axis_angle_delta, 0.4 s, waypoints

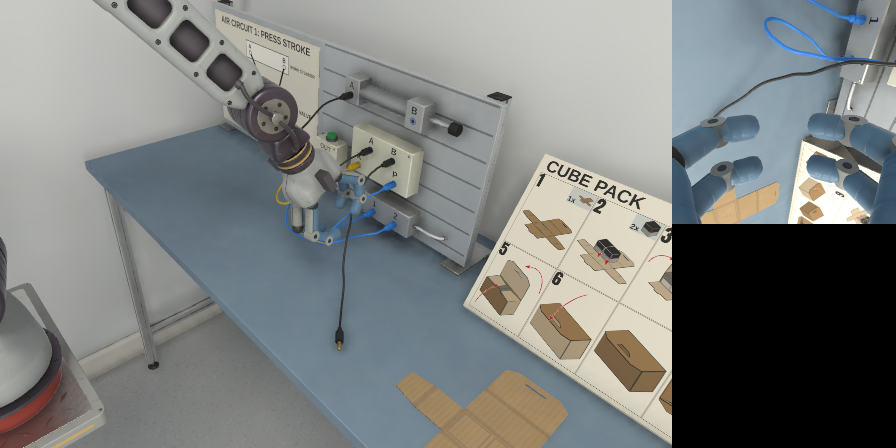R 821 -144 160, 49 -15 -86, 87 10 48, 34, tips 18 -25 130, 18 25 131, -18 25 131, -18 -25 131. Base. Camera 333 -640 635, 57 59 -57, 74 -67 5

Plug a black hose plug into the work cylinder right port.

position: -2.1 -3.0 -3.3; rotation: 0.47 0.32 -0.82 25.3; gripper: 3.4; thumb: 0.0 0.0 0.0; index: 0.0 0.0 0.0; middle: 0.0 0.0 0.0; ring: 0.0 0.0 0.0
base: 0.0 0.0 0.0
